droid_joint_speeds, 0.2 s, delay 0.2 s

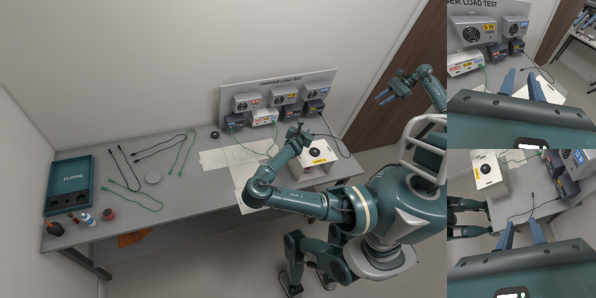R joints 89 52 -64 64 -63 98 -64, 545 -297 310, 5 64 -77, 100 -9 -1, 33. L joints 120 71 -123 129 -119 15 36, 476 148 273, 64 -67 -38, -72 -70 1, 27. Torso joints 378. Base. Camera -195 747 1139, 59 -18 -79, -25 -97 3

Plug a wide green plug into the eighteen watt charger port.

[-0.01, 0.02, 0.00, 0.00, 0.01, 0.00, -0.01, 0.70, -0.02, -0.01, 0.03, 0.01, -0.05, 0.03, 0.05, 0.76, 0.000, 0.013, 0.100, 0.19]
